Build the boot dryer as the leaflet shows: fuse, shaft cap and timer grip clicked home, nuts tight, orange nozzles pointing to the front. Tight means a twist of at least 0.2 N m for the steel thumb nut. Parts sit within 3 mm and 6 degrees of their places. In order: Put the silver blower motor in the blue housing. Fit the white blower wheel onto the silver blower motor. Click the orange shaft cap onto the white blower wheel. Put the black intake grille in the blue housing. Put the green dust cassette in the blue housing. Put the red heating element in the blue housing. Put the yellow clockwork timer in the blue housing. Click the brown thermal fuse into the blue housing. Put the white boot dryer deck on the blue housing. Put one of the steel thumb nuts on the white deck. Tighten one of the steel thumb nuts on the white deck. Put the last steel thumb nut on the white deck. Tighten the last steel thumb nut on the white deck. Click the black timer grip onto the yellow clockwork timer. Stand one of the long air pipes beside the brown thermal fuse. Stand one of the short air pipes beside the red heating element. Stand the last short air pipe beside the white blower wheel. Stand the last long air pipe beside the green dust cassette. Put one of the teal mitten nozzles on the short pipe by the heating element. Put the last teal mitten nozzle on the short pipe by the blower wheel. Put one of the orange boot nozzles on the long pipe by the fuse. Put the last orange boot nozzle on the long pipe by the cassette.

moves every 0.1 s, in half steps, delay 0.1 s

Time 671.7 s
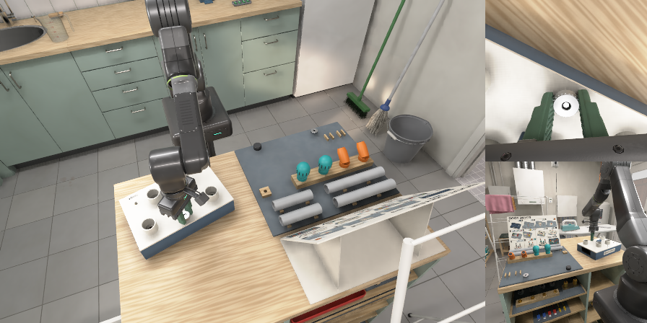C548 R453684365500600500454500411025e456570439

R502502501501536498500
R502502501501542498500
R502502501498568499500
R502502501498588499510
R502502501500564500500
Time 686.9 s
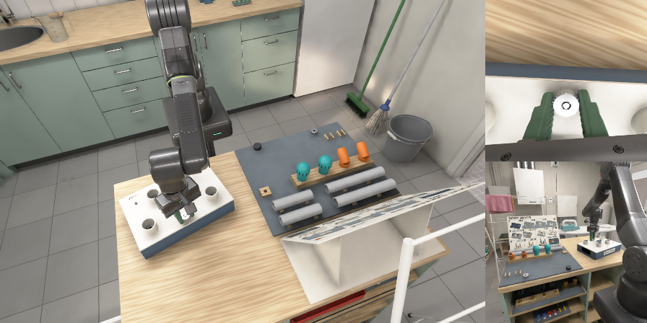C548 R453685365500600500418500443026e456570439

R501500502500524500500
hold
R499498502
hold
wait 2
R499498502500454500500
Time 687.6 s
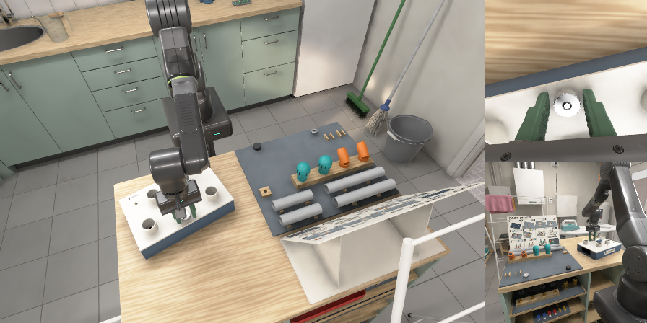C548 R453685365500600500408500460036e456570439

R499498502500408500500
R499498502500390500500
R501498502500388500500
R501498502500388500500
R499498502500388500500
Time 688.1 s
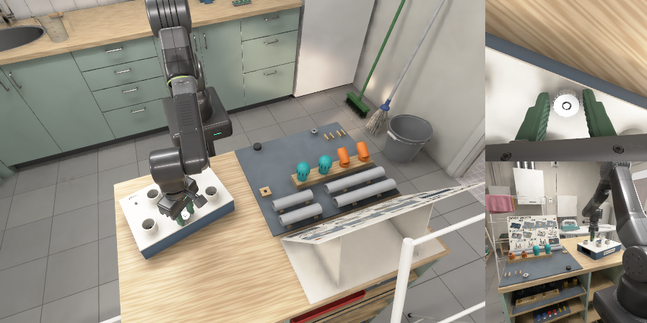C548 R453685365500600500459500409036e456570439

R499498502500388500500
R499500502500388500500
R499500502500388500500
R499498502500388500500
R501498502500388500500
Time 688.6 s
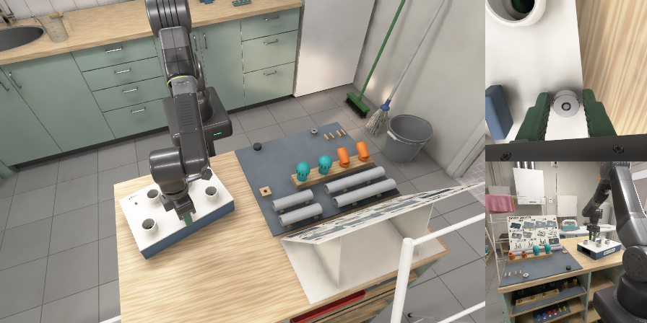C548 R453685365500600500559500419036e456570439

R501498502500388500500
R499498502500388500500
R499498502500388500500
R499498502499388502500
R501500502499388502500
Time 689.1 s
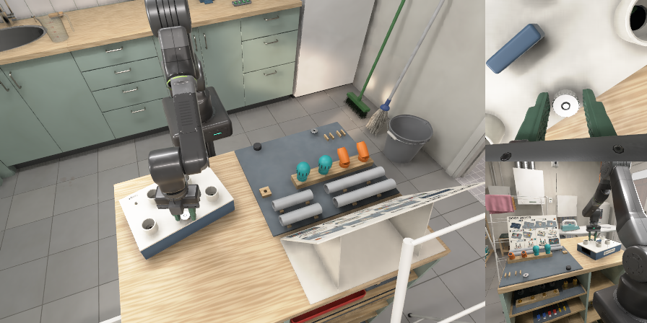C548 R453685365500600500600500510036e456570439

R501500502500388500500
R499498502500388500500
R499498502500388500500
R499498502500388500500
R499498502500388500500
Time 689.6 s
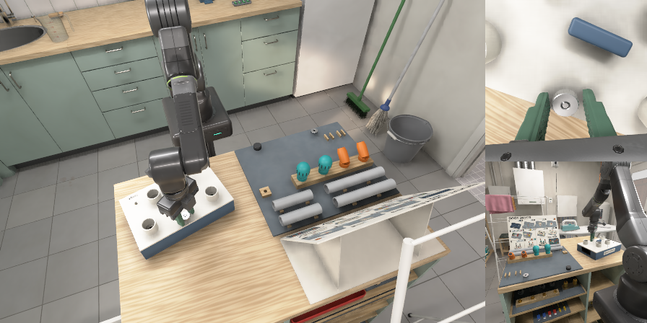C548 R453685365500600500542500591036e456570439

R499498502499388502500
R499498502498388501500
R501498502500388500500
R499498502500388500500
R499500502500388500500
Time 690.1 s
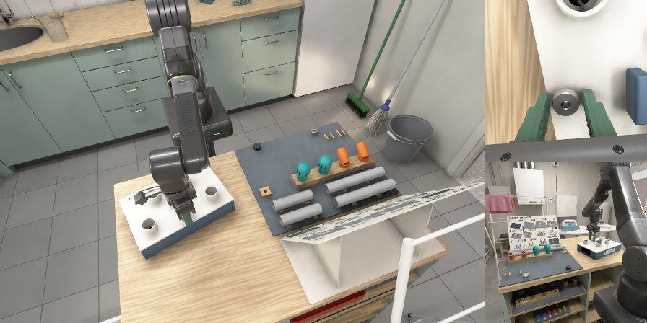C548 R453685365500600500442500582036e456569439

R499500502500388500500
R501498502500394500500
R501498502500434500500
R499498502500476500500
hold
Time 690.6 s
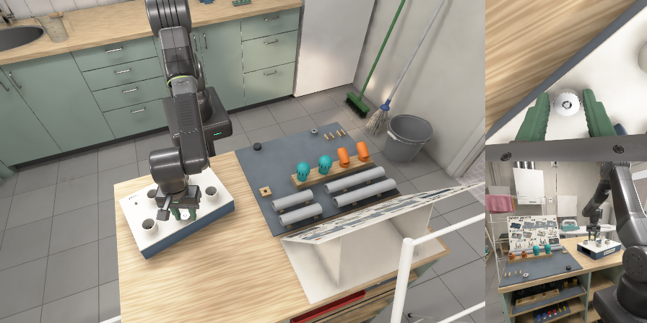C548 R453685365500600500400500505036e456570439

R499498502498500499476
hold
hold
hold
hold
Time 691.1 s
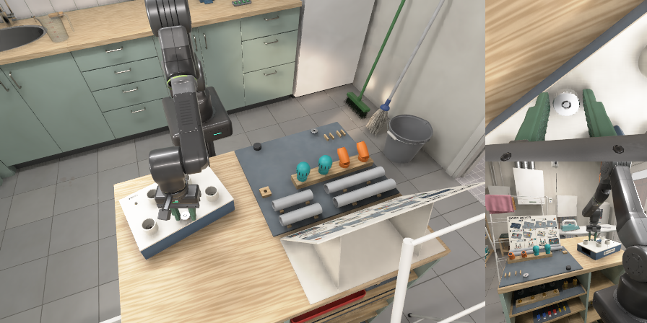C548 R453685365500600500400500503027e456569439

hold
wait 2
R501500502500546500500
R501500502500590500500
R501500502500606500500
R499500502500606500500
